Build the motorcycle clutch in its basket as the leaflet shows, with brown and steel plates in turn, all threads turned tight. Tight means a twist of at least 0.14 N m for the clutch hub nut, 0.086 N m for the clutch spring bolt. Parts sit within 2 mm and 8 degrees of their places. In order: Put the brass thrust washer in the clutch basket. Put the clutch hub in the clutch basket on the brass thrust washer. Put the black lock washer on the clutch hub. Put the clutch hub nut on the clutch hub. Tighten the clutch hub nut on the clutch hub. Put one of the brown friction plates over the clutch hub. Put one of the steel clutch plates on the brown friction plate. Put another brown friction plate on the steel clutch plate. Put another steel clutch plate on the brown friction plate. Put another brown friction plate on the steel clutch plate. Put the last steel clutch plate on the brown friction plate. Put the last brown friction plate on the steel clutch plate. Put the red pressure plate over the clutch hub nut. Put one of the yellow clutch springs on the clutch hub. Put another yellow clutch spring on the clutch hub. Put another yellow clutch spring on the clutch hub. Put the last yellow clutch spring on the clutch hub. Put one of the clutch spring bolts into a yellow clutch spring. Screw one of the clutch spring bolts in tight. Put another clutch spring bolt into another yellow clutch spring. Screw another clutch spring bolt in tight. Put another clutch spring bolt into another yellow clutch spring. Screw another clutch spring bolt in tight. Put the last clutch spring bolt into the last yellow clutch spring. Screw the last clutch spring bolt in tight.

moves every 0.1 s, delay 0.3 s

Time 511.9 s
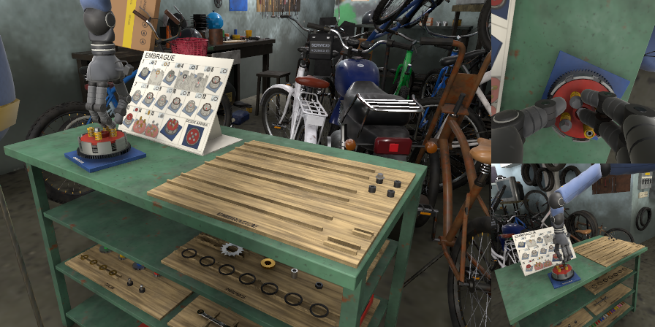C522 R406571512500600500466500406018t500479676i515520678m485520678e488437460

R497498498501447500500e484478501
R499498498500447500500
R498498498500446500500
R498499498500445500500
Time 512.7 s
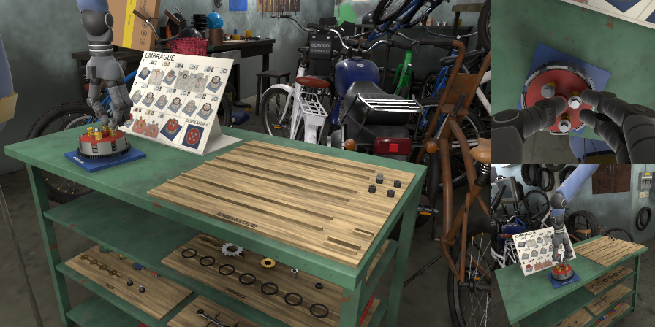C522 R404571511500600500594500465018t500479676i515520678m485520678e475418460

R501501498500445500500
R501503499500446500500
R499503498500447500500
R500502499500453500500
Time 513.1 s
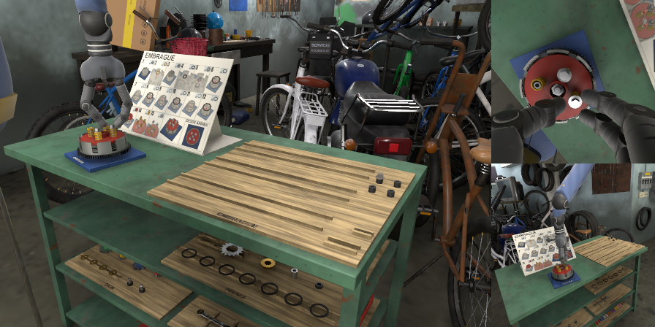C522 R404571511500600500590500543018t500479676i515520678m485520678e465407459

R499501498500472500500
R499499499500490500500
hold
hold
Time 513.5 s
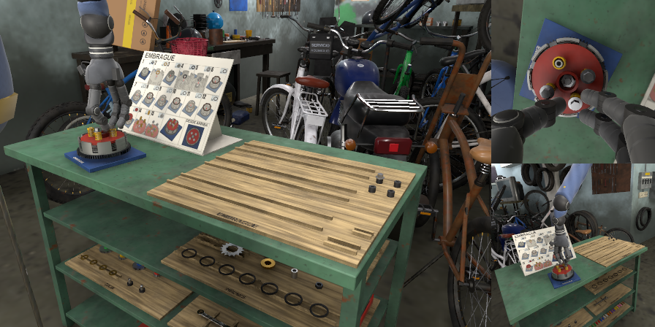C522 R405573510500600500536500593018t500479676i515520678m485520678e455401458

Rt500505500i500496500m500495500
hold
R499499499t500505500i500496500m500494500
Rt500505500i500496500m500494500
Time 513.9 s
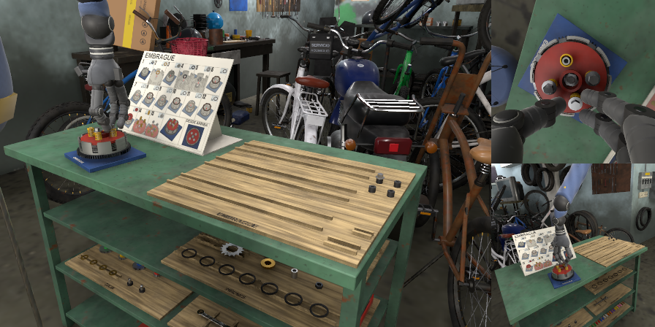C522 R405573510500600500528500596018t500479676i515520678m485520678e453400457

Rt500505500i500496500m500494500
Rt500499500i500495500m500500499
Rt500503498i500499499m500498498
Rt500505497i500498498m500496498
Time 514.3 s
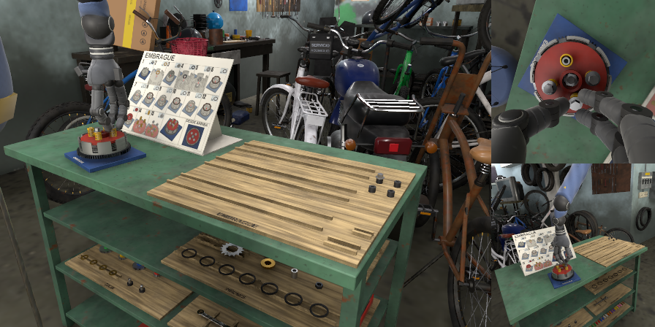C522 R405573510500600500528500596008t500484677i515516678m485514679e453400457

R499500499500504500500t500506498e506507502
R498500499500519500500e531525506
R498500500500535500500t500504499e549543509
R499501501500547500500e552551508
R499501501500552500500
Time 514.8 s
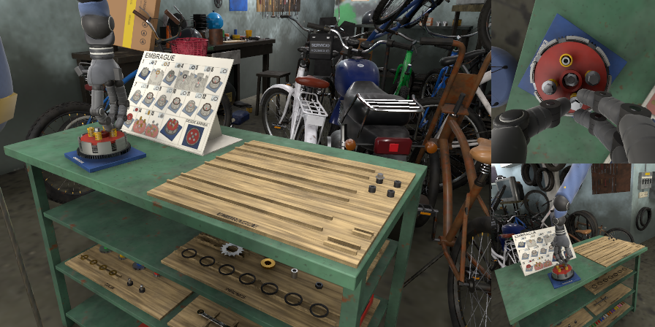C522 R405573510500600500530500595004t500486676i515514677m485512678e454401457

R498501501500555500500i500499500
R497501501500555500500
R499501501500555500500
R500501501500553500500
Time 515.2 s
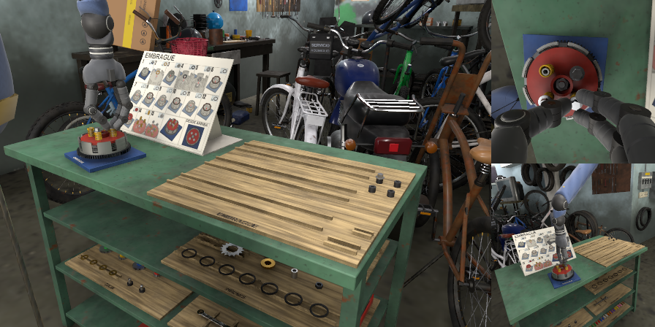C522 R404573510499600500579501562003t500486676i515513676m485511677e473417460

R500501501500537500500
R500501500500517499500
hold
hold
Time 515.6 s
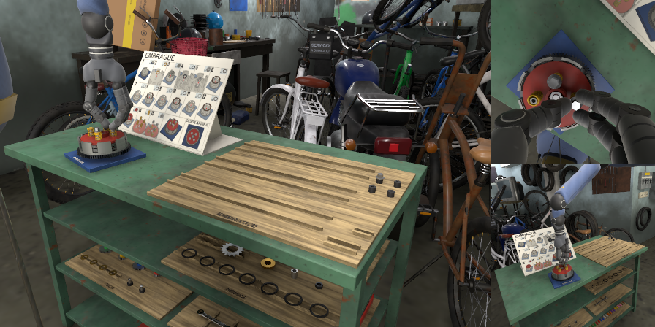C522 R404573511499600500599501488002t500487676i515512677m485511677e481427460

hold
R501500499t500501499i500501500m500500499
R501498499t500497500i500504501m500504500
R500496499500499500500t500494501i500506502m500508501
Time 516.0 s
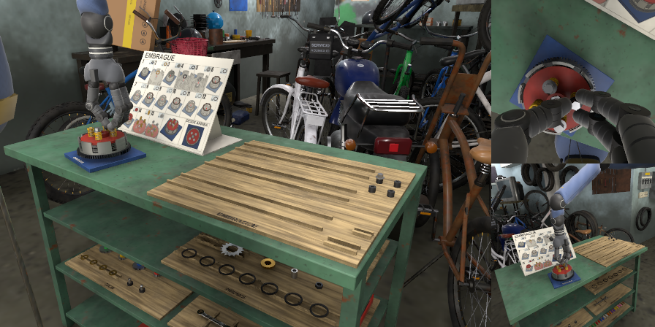C522 R404573511500600500596500474002t500487676i515512677m485511677e482429460

R500499499500495500500t500494500i500506501m500508501
R499502499500491500500
R499503499500488500500t500498500
R498501499501487500500
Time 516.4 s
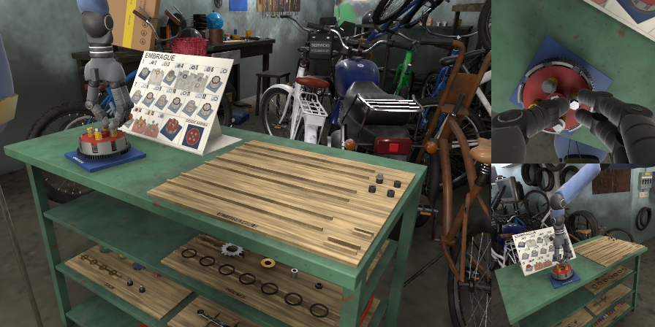C522 R404572511500600500597500475011t500483676i515517678m485515678e482429460

R499500499501491500500
R499499499
hold
hold
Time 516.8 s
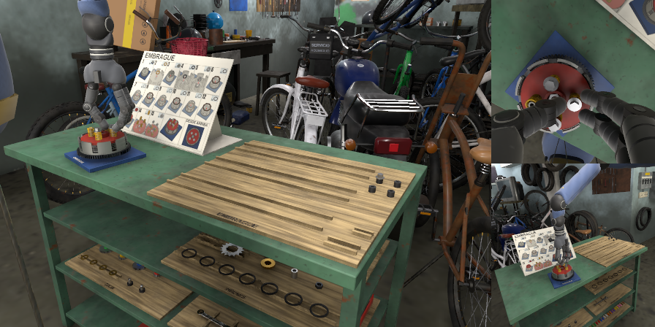C522 R404574511500600500600500491017t500479676i515519678m485519678e481428460

R498498499
R497497499
hold
hold
hold
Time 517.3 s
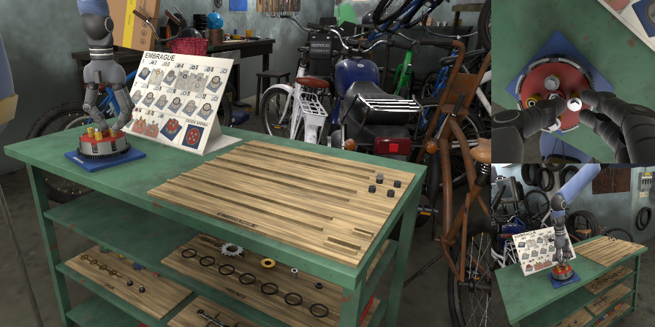C522 R404574511500600500600500493017t500479676i515519678m485519678e481428460

Rt500511499i500487497m500489499
hold
Ri500489498m500491499
Rt500509498i500487497m500492498
Rt500513497i500487497m500490497
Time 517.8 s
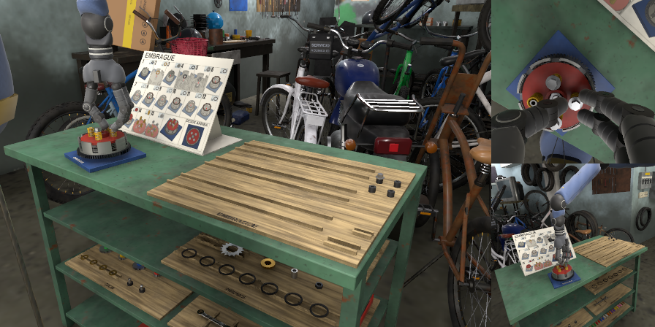C522 R404573511500600500600500493008t500484676i515514677m485514678e481427460

Rt500515495i500487496m500488496
Rt500517493i500485493m500490496
Rt500518491i500483492
Rt500519489i500484492m500491495
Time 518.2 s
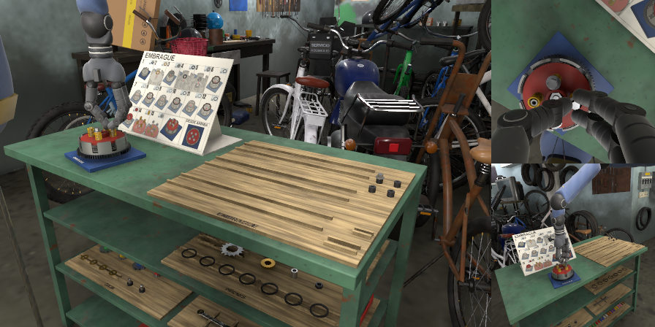C522 R404573511500600501600500492000t500488677i515508677m485508677e481427460

hold
hold
hold
R498502499499518500500
R498502500499536500500e506518501
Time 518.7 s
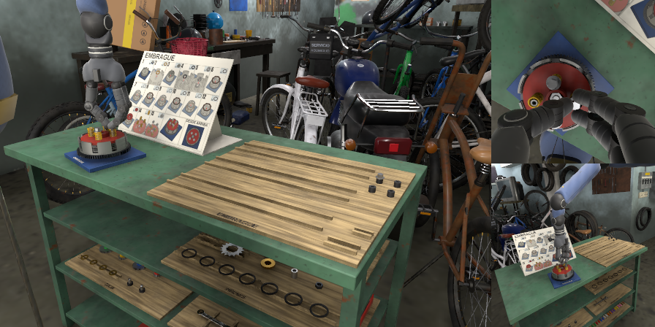C522 R404573511500600501600500492000t500489676i515508677m485508677e481427460

R499503500500547501500t500502499i500497498m500499500
R500503500500551501500t500503499i500495496
R500504500500554501500i500494495
R500505500500554501500t500506498i500492495
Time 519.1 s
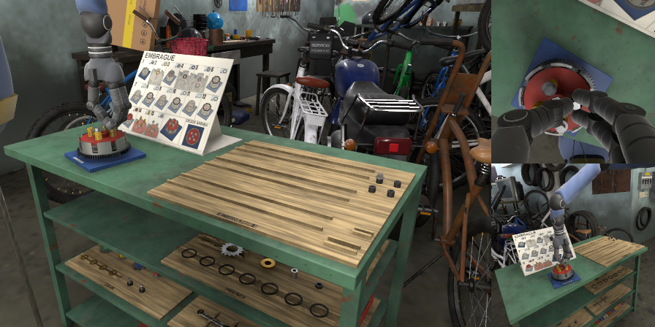C522 R404573512501600500592499461000t500489676i515508677m485509677e482430460

R500506500500554500500t500508497i500489494m500498501e509527500
R500507499500554500500t500510496i500487493m500498502
R500507499500554500500
R500507499500553500500
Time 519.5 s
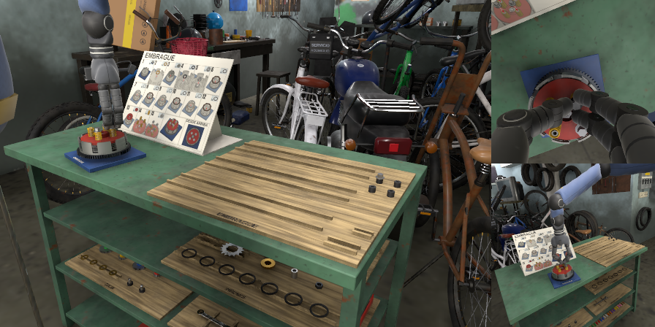C522 R404573512500600500539500408000t500488676i515509676m485509676e487440460

R500507499500553500500e505525498
R500507499500553500500t500503499i500496499m500500501e504523498
R500507499500552499500t500504499i500493499e502523498
R500507498500552499500t500506498i500491498m500501501e500524499
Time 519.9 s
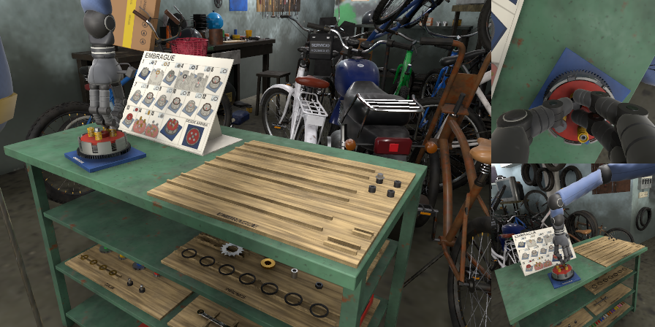C522 R405573512499600500464500407000t500488676i515509676m485508676e491449459

R500507498500552499500t500508497i500488497e501524498
R500508498500552500500t500510495i500487495e503523497
R500508498500551500500t500512494i500486494e504521496
R500508498500552500500e502521497
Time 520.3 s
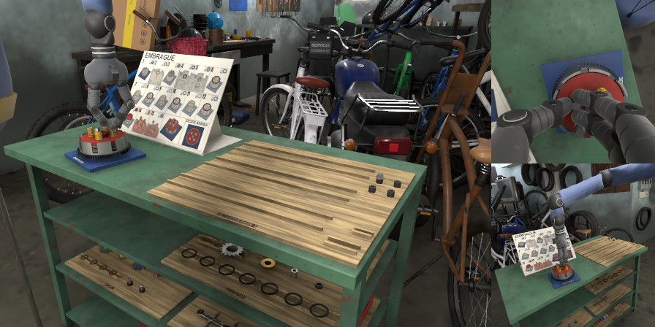C522 R406573512500600500410500456000t500488677i515508676m485508676e493456458

R500507498500552499500
R499507498500552499500
R499507498500551499500t500504499i500498498m500500501
R499507498500551500500t500507499i500497498
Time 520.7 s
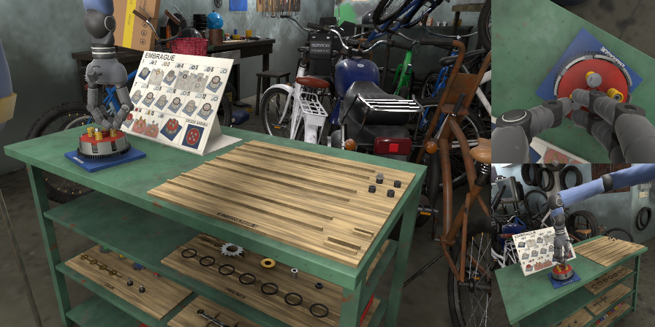C522 R406573511499600500404499528000t500488676i515507676m485508676e495463457

R500507498500537500500t500509498i500497497m500499501e500512498
R500507499500518499500t500512497i500496497m500499502e497506500
Rt500513496i500494496m500498502
Rt500514494i500492495m500497502
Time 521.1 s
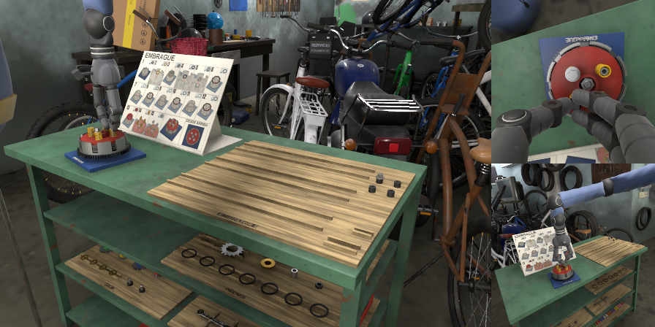C522 R405573511499600500446499584000t500488677i515507676m485509676e495470455

hold
Rt500501499i500498499m500499500
R500506500i500499500
R500503500t500501500i500501500m500501500e501497500
R501502499t500499500i500503500m500503500e502489501
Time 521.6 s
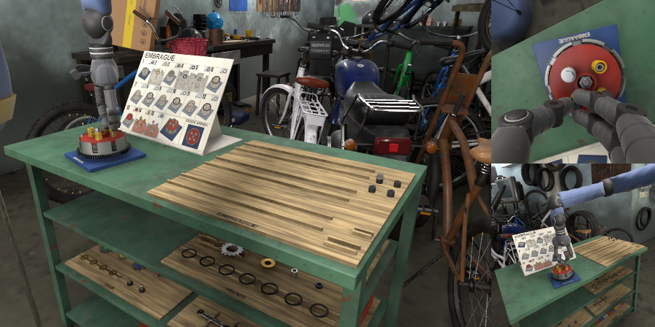C522 R405573511501600500453500588000t500489677i515508676m485509677e495470456

R501501499t500498500i500504500m500504500e500488502
R500500500t500496500i500506500m500505501e501488501
R500498500500500500500t500490501i500511502m500510502e500490501
R500498500500493500500t500490500i500513502m500509502e498481503
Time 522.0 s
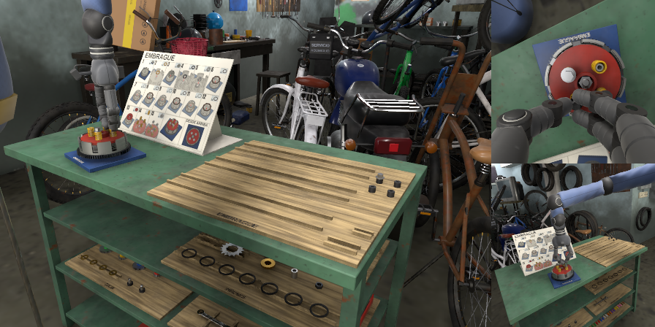C522 R405573511500600500453500588000t500488676i515509676m485510676e495468456

R499499499500483500500t500494500i500512502m500505501e496468504
R499500500500475500500t500499500i500502501e490457506
R500500500500471500500t500502500e490462505
R500500500500478500500i500496500
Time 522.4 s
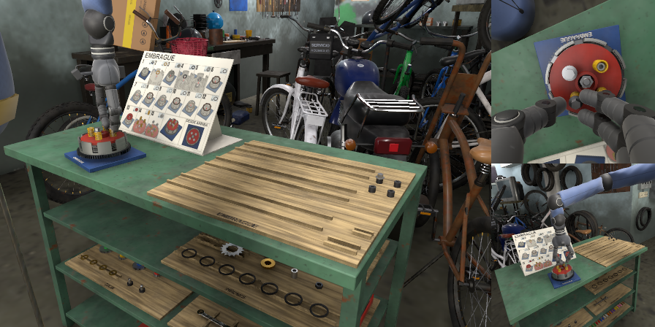C522 R406573511500600500447500585019t500478677i515520677m485519678e495462457

R499500499500490500500i500498500
hold
hold
R499500499500509500500
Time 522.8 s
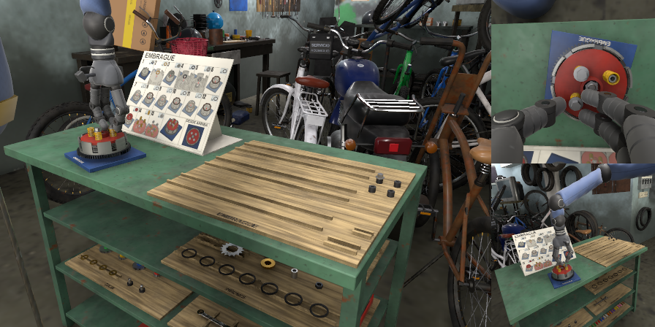C522 R406574511500600500422500562018t500479677i515520678m485519678e491447459

R498499498500517500500
R498499498500521500500
R499499499500520500500e496491502
R499499499500513500500
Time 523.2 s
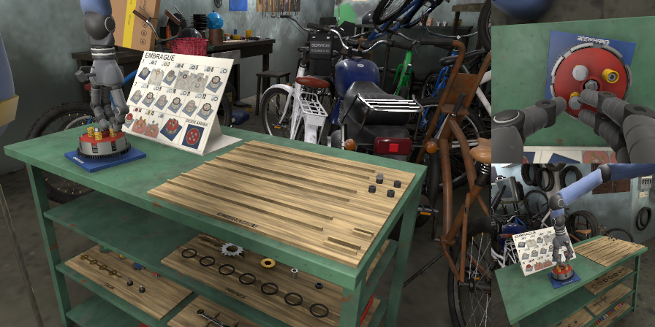C522 R406574511500600500427500568018t500479677i515520678m485519678e491448459

hold
hold
hold
Rt500511499i500489499m500489499
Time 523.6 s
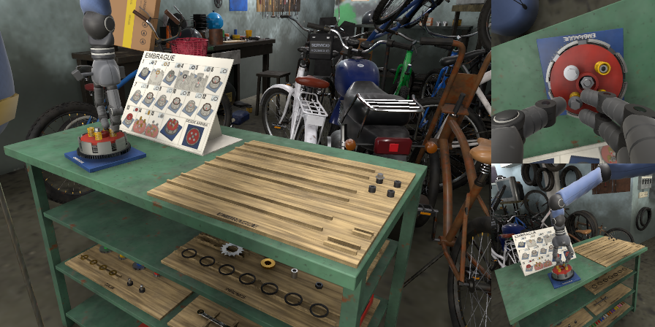C522 R405573511500600500444500583018t500479677i515520678m485519678e491446459

Ri500487497
Ri500487497
Rt500509498i500484495m500494499
Rt500513496i500484494m500494498
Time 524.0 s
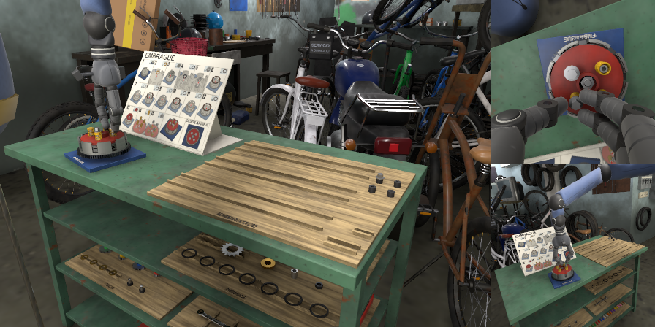C522 R406573511500600500444500583009t500484676i515516678m485514678e491446459

Rt500515495i500484493m500493498
Rt500517493i500483492
Rt500519492i500482491
Rt500520490
hold
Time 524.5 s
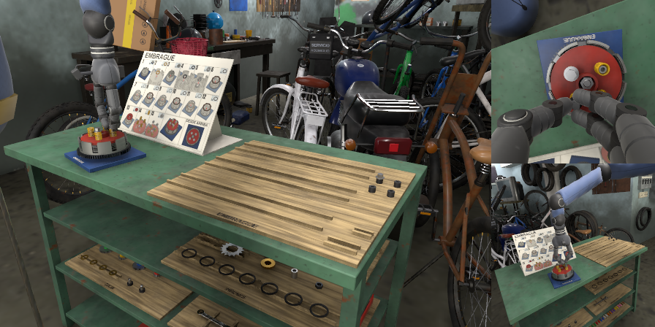C522 R405573511500600500444500583000t500489677i515509677m485508677e491446459

hold
R500505500
R500507500500502500500e498503501
R500507500500515500500
R499507499500530500500t500502498i500496498m500501500
R499507499500541500500i500494497
R499507500499544500500t500504497i500492496e500521500
R500506499499530500500t500507496i500492495m500499501
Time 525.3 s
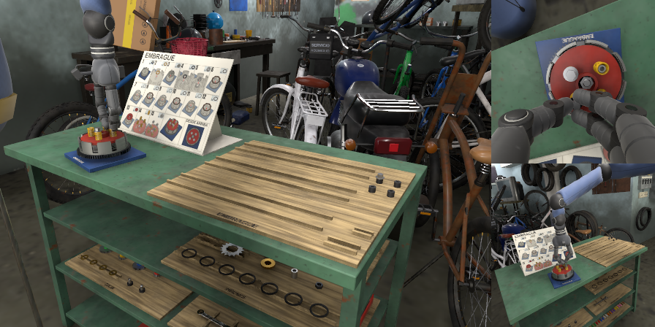C522 R405573511500600500451500587000t500489677i515509677m485508677e491446459

Rt500510496i500492495m500498502
R501506499500503499500t500514495m500496502
hold
hold
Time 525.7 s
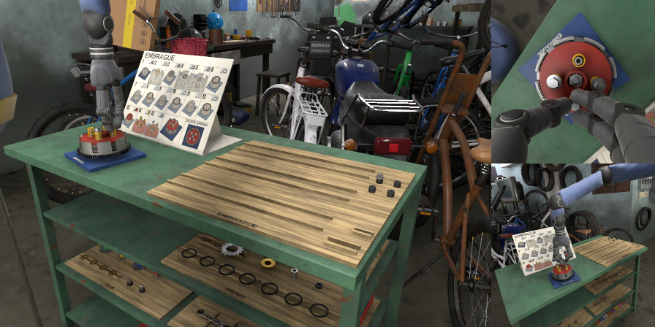C522 R405573511500600500501500600000t500486676i515506675m485510676e492452458

hold
R502503499t500502500i500501500m500499501
R502501499t500501500i500501500m500499500
R502500499t500499500m500501500
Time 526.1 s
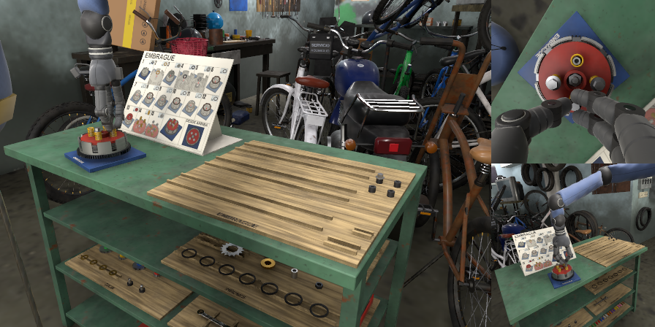C522 R405573511501600500503499600000t500487676i515506675m485510676e492452459

Rt500498500i500502500m500502500
R502499499t500496500i500504500m500504501
R502497499500499500500t500495500i500507500m500505501
R502497500500493500500t500494500i500512502m500509502
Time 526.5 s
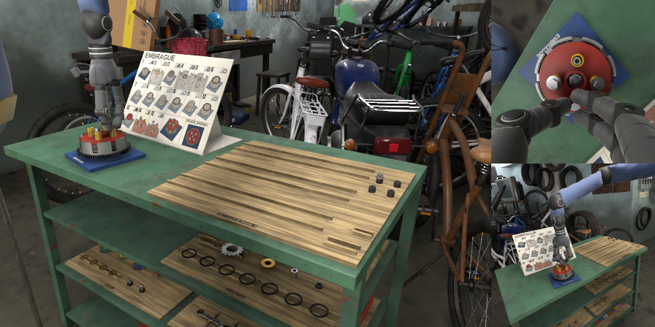C522 R405573510500600500503500600000t500486677i515506676m485511676e492452459

R502498500500486500500t500497500i500513502m500510502
R500500499500481500500i500512502m500505501
R499501499500478500500i500504501m500501500
R498501500500477500500i500500501m500499500e495493503
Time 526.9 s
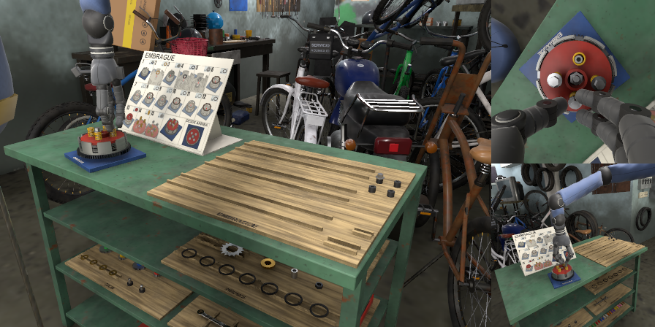C522 R405573511500600500496500600013t500480677i515515677m485517677e493451458

R499501500500478499500i500497500
R499500500500486499500
R499499499500495500500
hold
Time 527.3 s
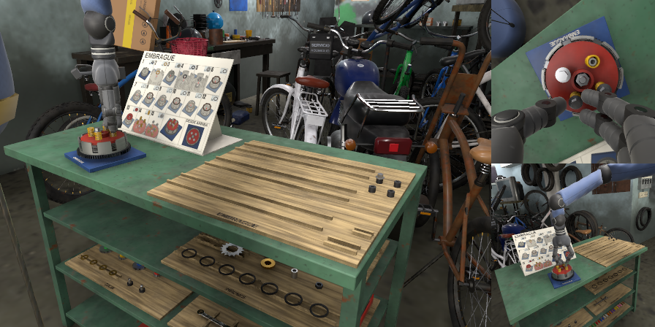C522 R406573511500600500466500594018t500479677i515520678m485520678e492449459

hold
R498499499500508500500
R498499499500515500500
R498499499500512500500
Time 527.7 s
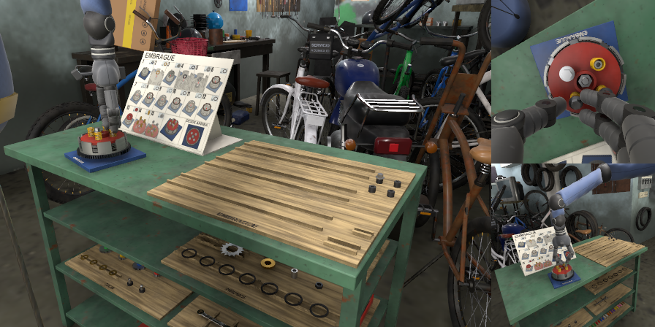C522 R406573511500600500458500591017t500479677i515519678m485519678e492447459

R499499499
hold
hold
Rt500511499i500487498m500489499
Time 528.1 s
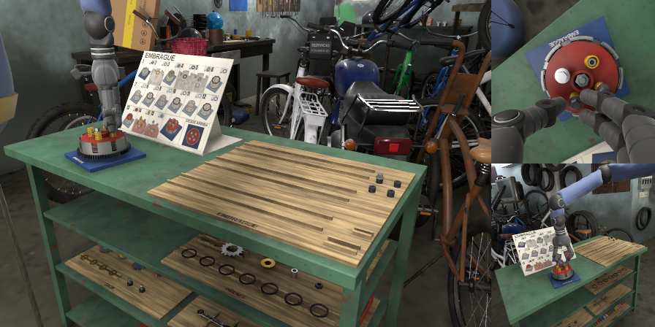C522 R405573511500600500471500596017t500479677i515519678m485519678e492449459

hold
Ri500486497
Rt500509498i500484494m500495499
Rt500513497i500483493m500494499
Rt500515495i500483492m500493499
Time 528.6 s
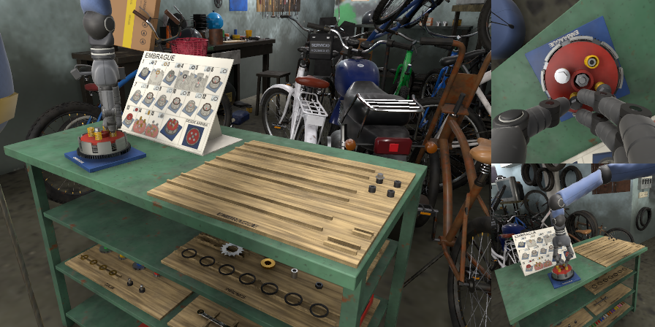C522 R405573511500600500471500596005t500485677i515514678m485512677e492449459

R500502499t500517493i500482491m500493498
Rt500518490i500483491
Rt500519488m500493497
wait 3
R500504499
R500506498500503499500
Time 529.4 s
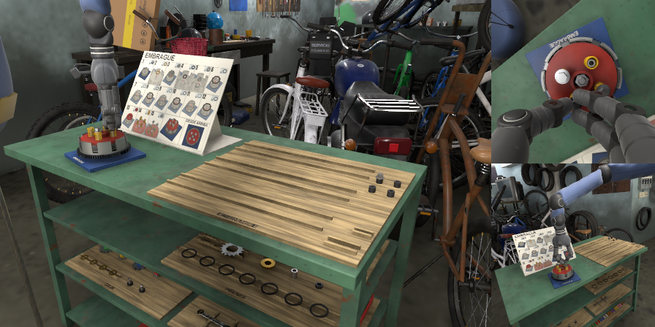C522 R405573511500600500471500596000t500489676i515508677m485508677e492449459

R499507498500515499500
R499506498499528500500t500502500i500498498m500501500e499513500
R499506498499533500500t500504500i500496498m500501501
R499506499499532500500t500505500i500495497
R499506499499530500500t500508499i500494497m500498502e502524498
